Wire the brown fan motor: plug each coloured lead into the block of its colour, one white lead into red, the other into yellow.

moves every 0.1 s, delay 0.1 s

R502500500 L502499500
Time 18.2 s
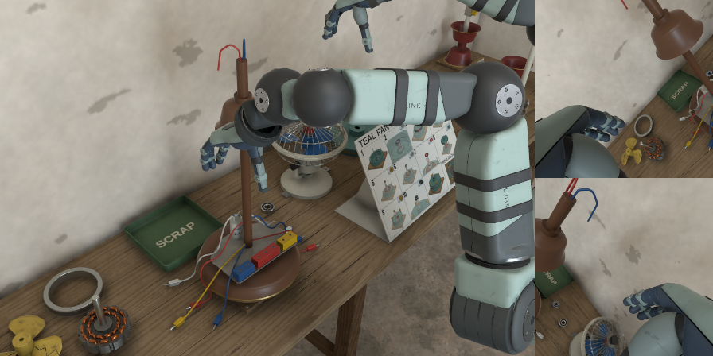C537 R540606505500600500424500565080t513490603i518589604m503590605r489590602e621583468 L492623419500600500576500435081t513510603i518411604m503411605r489410602e573581404

hold
Li501500500r500509501
Lm501500500r500536496
Li502500500m502500500r502554473
Lr502545457
Lr502522461
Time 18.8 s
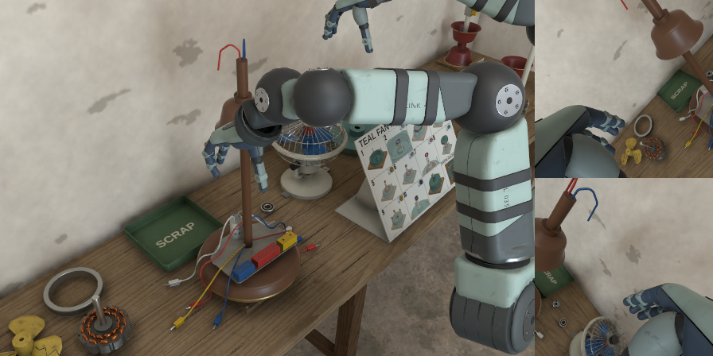C537 R540607505500600500424500565080t513490603i518589604m503590605r489590602e621583468 L492623419500600500576500435081t513510603i519411604m505411605r490456589e573581404

hold
hold
R502499500 Lr500499496
R505499502
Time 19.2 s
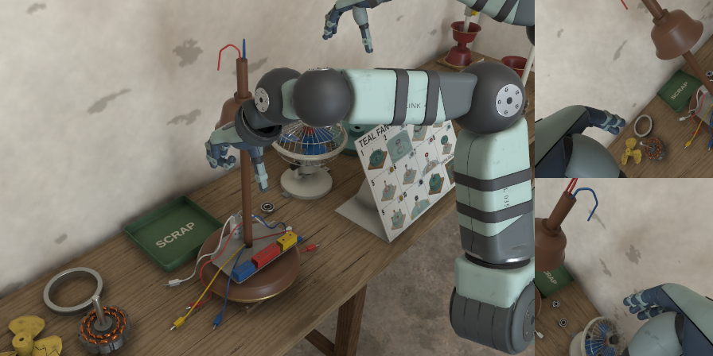C537 R540606505500600500424500565080t513490603i518589604m503590605r489590602e621583468 L492623419500600500576500435081t513511603i520411604m505411605r491467559e573581404

R510500505
R518500510
R525500515
R530499519 L502499500
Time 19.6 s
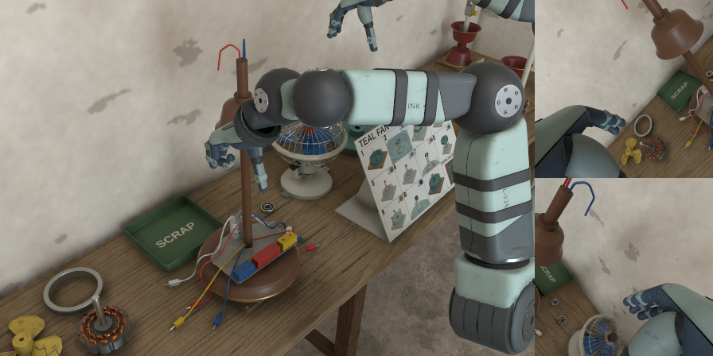C537 R545607508500600500424500565080t513490603i518589604m503590605r489590602e628581472 L492623419500600500576500435081t513511603i520411604m505411605r491466556e573581404

R534499522
R535500523
R534500523
R534500522
